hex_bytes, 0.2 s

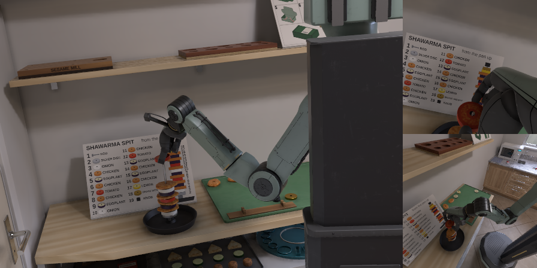R -186 489 1422, -36 93 3, 2 -3 100, 29, tips 21 24 131, 22 89 132, 8 54 77, -13 51 69. Base. Camera 1617, -3 28 96, 100 9 0

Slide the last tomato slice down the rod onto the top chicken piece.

7B48038A2800800800C6D800800800800800800800800800800800800800800800
